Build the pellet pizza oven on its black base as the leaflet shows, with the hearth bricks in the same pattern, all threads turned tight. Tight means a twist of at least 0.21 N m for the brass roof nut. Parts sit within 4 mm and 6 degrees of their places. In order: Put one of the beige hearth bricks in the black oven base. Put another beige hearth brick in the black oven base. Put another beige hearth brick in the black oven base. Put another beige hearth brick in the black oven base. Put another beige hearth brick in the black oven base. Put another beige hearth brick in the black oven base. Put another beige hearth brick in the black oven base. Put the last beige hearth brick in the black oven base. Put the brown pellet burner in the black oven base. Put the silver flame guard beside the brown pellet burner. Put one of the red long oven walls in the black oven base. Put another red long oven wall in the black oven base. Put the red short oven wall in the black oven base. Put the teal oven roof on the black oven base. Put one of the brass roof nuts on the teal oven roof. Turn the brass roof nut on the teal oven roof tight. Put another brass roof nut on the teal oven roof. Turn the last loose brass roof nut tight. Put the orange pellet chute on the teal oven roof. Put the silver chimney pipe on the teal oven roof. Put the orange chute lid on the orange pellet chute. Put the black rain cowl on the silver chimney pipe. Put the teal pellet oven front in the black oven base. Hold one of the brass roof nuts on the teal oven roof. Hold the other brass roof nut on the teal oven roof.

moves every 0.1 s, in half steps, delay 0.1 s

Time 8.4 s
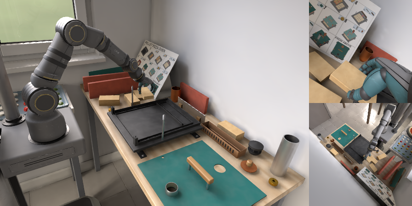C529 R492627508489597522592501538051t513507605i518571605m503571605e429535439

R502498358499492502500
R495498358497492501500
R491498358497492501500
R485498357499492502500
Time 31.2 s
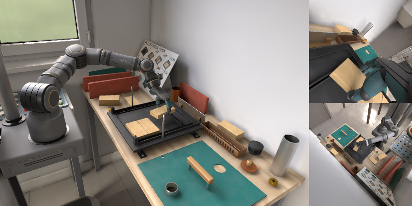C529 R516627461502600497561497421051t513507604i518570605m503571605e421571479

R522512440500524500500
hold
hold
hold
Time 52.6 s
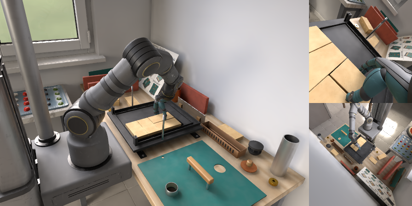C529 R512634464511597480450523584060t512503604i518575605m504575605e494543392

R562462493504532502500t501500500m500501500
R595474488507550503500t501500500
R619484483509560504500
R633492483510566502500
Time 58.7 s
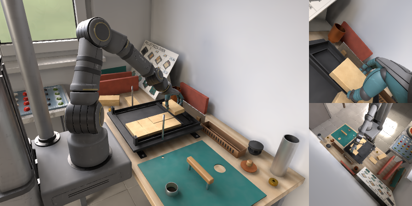C529 R525627479509600504586490550051t513507604i518570605m503571605e454534423

R396506537
R416510530502500496500
R447510520
R472506509
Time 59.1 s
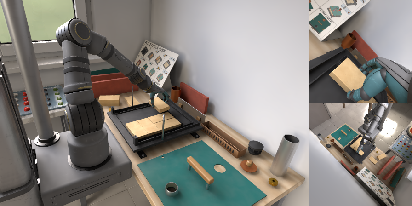C529 R508628485511599506586487550051t513507604i518570605m503571605e435537425

hold
hold
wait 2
R503500499502498501500
R504502500
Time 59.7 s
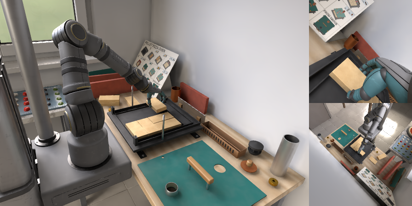C529 R506629485511599506586487550051t513507604i518570605m503571605e433538426

R504508500
R505514498502500501500
R504516495
R505518494
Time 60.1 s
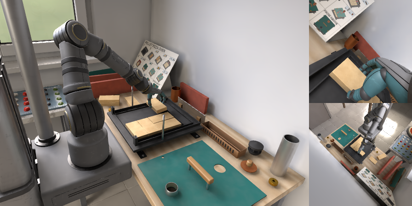C529 R507630486511599507585487550051t513507604i518570605m503571605e434538427

R505518494
R504518495
R504514500
R506508501
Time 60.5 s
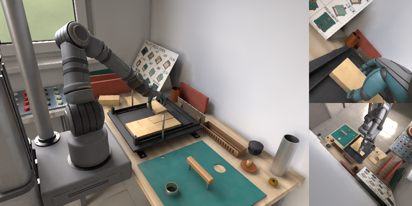C529 R507634485511599507585487550051t513507604i518570605m503571605e434540429

R508504501
R506502501
R504502502
hold
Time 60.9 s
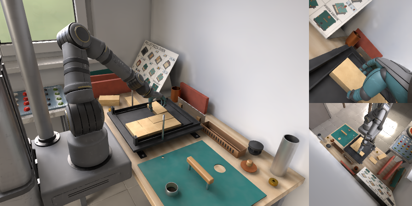C529 R508635485511599507585487550051t513507604i518570605m503570605e435540430

Rt500526496m500492499
hold
hold
R503502499t500513499i500493499m500496500
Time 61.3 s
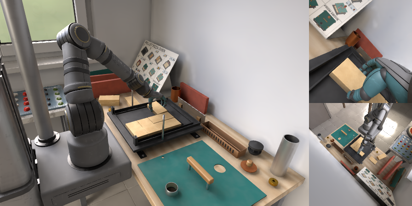C529 R508635485511599507585487550051t512506604i518570605m503570605e435541430

Rt501500500i500500501m500499500
Rt501499500i500501500m500501500
Rt501499500i500502500m500502500
Rt500499500i500503499m500503500
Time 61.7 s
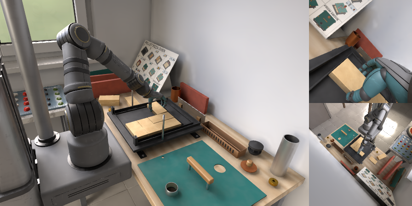C529 R508635485511599508585486550054t513503604i518571606m503570604e435541430

Rt500499500i500503500m500504501
Rt500498500i500504500m500507501
Rm500509501
Rt499500500m501510501
Rt500501500m501511501
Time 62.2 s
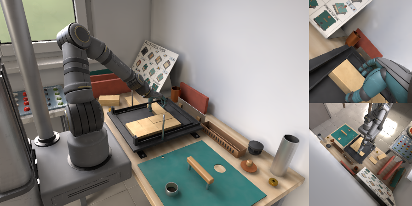C529 R508635485511599507585487550060t513501604i518575605m503571604e435541430

R503492499m501503500
R503474499m500502501
R495464520499500502500t500501500
R484460556498502505500m500498500
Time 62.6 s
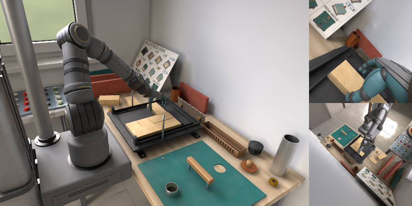C529 R508633485511599507586487550063t513502604i518576605m504578605e435540429

R474468593495502506500t500496500i500505500m500502499
R465480622494504508500
R454490633493504510500m500503500
R438496632495504511500
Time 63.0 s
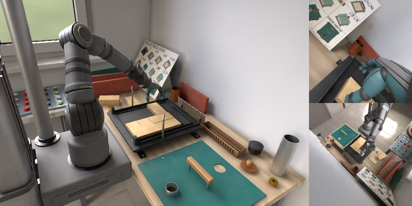C529 R504628500508600505587491549069t513499604i518580605m504580605e436540430

R419498617495504511500
R397500594495504511500
R380506567496504509500
R372520541497502507500
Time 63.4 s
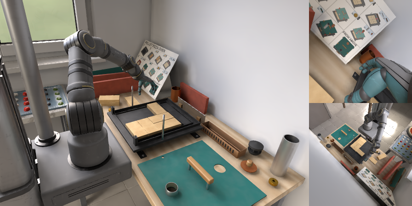C529 R488628519502600501588498547070t513498604i518580605m504581605e435549439

R389538523
R421556511
R455554504
R480538500
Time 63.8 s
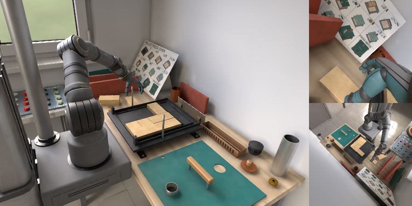C529 R474634522500600500589500546070t513498604i518580605m504581605e429552440

hold
hold
R501502498
hold
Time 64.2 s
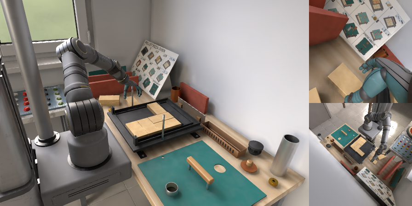C529 R472638522500600500589500547070t513498604i518580605m504581605e427555441

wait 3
R503498499
hold
hold
R503510499
R503524497500502500500
R503534497
R503536499
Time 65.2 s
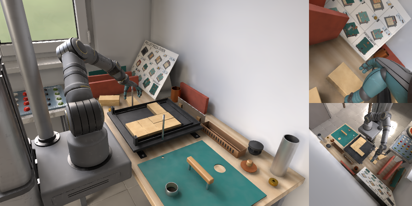C529 R472640521500600500589500546070t513498604i518580605m504581605e427556442

R503530499
R503526499t500504500i500497500m500497500
R503516499t500506500i500495500m500495500
R501510498t500506500i500495500m500495500
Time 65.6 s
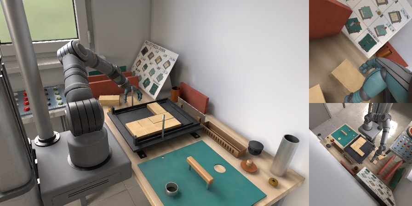C529 R472644521500600500589500546069t513499604i518580605m504580605e427558443

Rt500506500i500495500m500495500
Rt500506500i500495500m500495500
Rt500506500i500495500m500495500
Rt500501500i500495500m500495500
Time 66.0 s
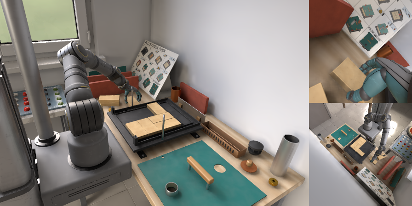C529 R472646521500600500589500546055t513505604i518573605m504574605e426559443

Rt500505500i500497500m500499500
Rt500515500i499492500m500496500
Rt501525497i499487499m500494499
Rt501526497i499485499m500493499
Rt502525496i500484498m500491498
hold
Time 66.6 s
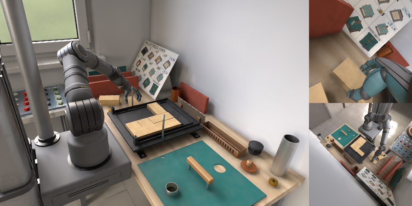C529 R472646521500600500589500546051t513508605i518572605m504572605e426559443

hold
R502484501
R502470501500498500500
R502450501500484500500
R504438500499468502500
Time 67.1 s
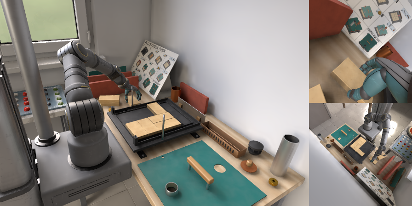C529 R472643522500600500588500547051t513508605i518571605m504572605e427557442

R508432501499450502500
R514434504498440504500
R520440509498436504500
R529446513497434503500
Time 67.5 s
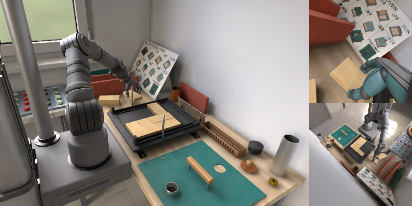C529 R473634522499600498574502567051t513508605i518571605m504572605e433549439

R536452518497432503500
R545460522497432503500
R550468525497432503500
R554478526497432503500
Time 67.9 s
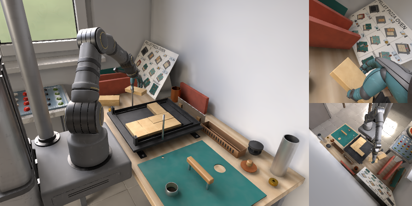C529 R479627525498600495541506591051t513508605i518571605m504572605e453543435

R555484525497432501500
R557490519497432501500
R557494506497432501500
R555494490497432501500
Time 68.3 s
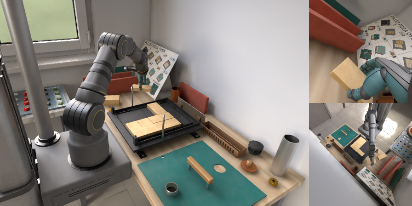C529 R488626529500600492505508600051t513508605i518571605m504572605e470548436

R546494470497432501500
R538494455497432501500
R525496445497432501500
R515498441497432501500
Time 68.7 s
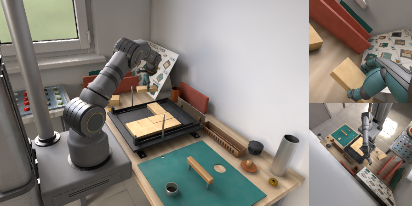C529 R494626524503600491473510596051t513508605i518571605m504572605e479551434

R509498441496430498500
R505498439496432498500
R502498437497432497500
R500498436497432497500
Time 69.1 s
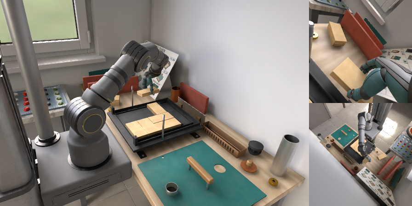C529 R495626514508599491437512577051t513508605i518571605m504572605e487553429

R498496436497432497500
R497496437497432497500
R496496437497432497500
R496498437497432497500
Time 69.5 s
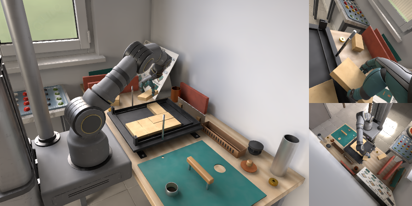C529 R495626506512599493416514552051t513508605i518571605m504572605e489553427

R496498437497432497500
R496498437497432497500
R496498437498434495500
R496500437498434495500
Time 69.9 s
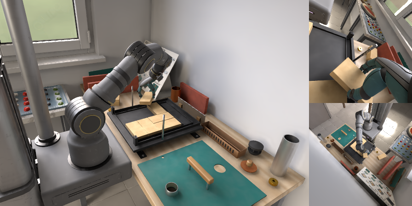C529 R495626495517599498402517513051t513508605i518571605m504572605e490552424

R496500437500434496500
R496500437500432496500
R497502437500434496500
R498504442500438496500
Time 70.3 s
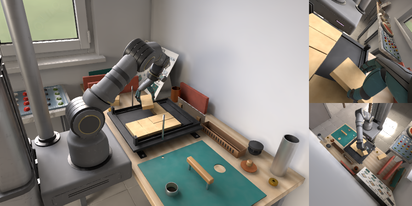C529 R494626486519598504404520482051t513508605i518571605m504572605e490550422

R498508451499446497500
R498510460501456498500
R498508475501470498500
hold
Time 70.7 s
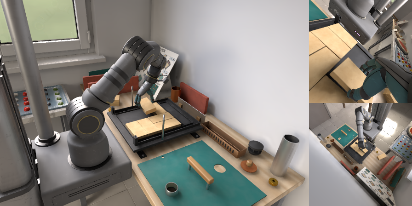C529 R494628479519598511414522453051t513508605i518571605m504572605e489547418

hold
hold
hold
R501506498
R501516498498500499500
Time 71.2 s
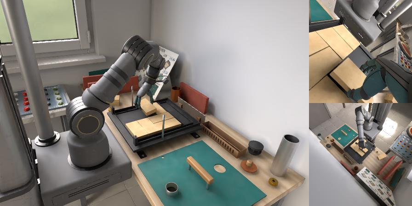C529 R494628478519598511416522451051t513508605i518571605m504572605e489547418

R502522495
R503520493
R503518493
R502516495
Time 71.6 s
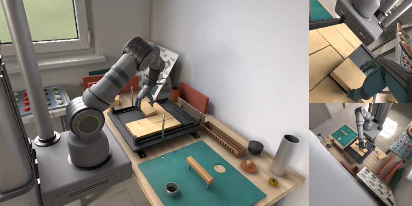C529 R494632478519598510416522451051t513508605i518571605m504572605e490548419

R504512500
R506508501
R505506502t500524495m500492499
R506504501
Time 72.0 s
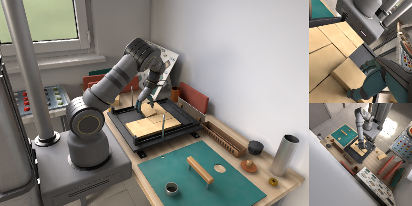C529 R494634478519598510416522451051t513508605i518571605m504572605e490549419

hold
hold
hold
hold
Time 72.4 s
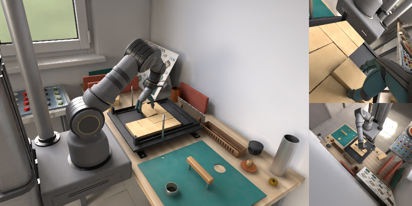C529 R495634478519598510416522451051t512508604i518572605m504572605e491549420

R500500500t501512499i500492500m500495500
Rt501500500i500499500m500499500
Rt500499500i500501500m500501500
R501498498t500499500i500502500m500502500
Rt500499500i500502500m500503500
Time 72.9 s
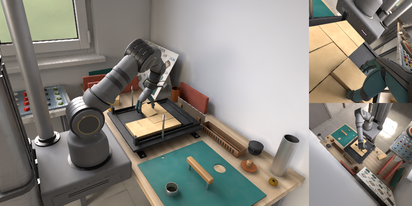C529 R495635478519598510416522451055t512505604i518573605m504574605e491550420

Rt500498500i500503500m500503500
Rt500496500m500503500
Rt500497500m500501500
R501490498t500499500m500499500
R501472498m500499500
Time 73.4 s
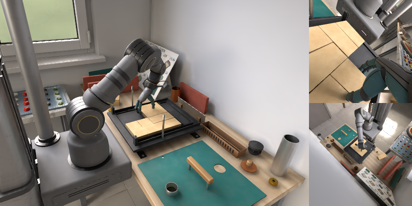C529 R495634478519598510416522451061t512503604i518576605m504577605e491549420

R492450503499512502500
R477432507498534504500
R450430515499558506500t500495500i500505500m500505500
R422442522499574508500
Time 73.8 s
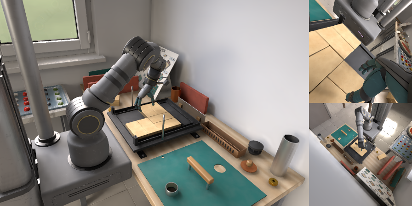C529 R493627479519598508411521459061t512503604i518576605m504576605e488545418

R401462530498582510500
R390480536500586511500
R388492544501586512500
R391496552501586512500
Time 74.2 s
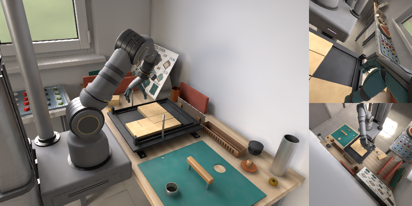C529 R478621483517599500401517501070t512498604i518581605m504581605e482540415

R397498563504586511500
R404500573504588511500
R409500582507588510500
R415500587507588510500
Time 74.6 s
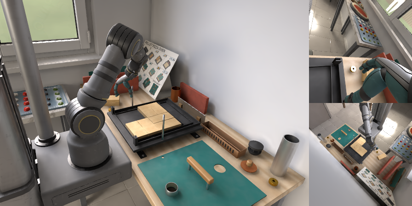C529 R461621493510599494412512546070t512498604i518581605m504581605e476537416

R421502594509588509500
R426508596510588507500
R430520593511586505500
R436536585511584505500
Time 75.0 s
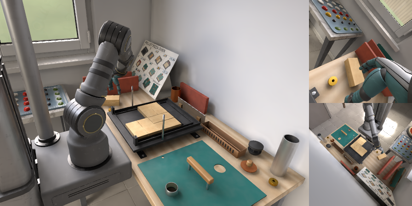C529 R448622507503600494443507582070t512498604i518581605m504581605e467536422

R447550568512576503500
R465560548510566502500
R481550529509548500500
R492532512
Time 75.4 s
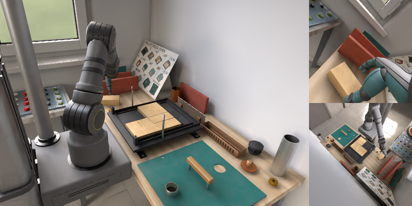C529 R440630518499600498480502598070t512498604i518581605m504581605e453538429

R498514504
R502506501503504499500
hold
hold
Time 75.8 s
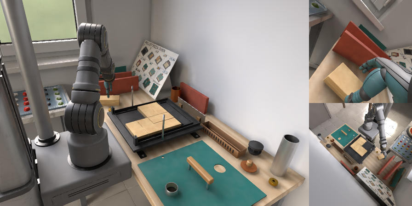C529 R439633519500600500489500599070t512498604i518581605m504581605e450539430

hold
R501510498
R501522498
R501532498
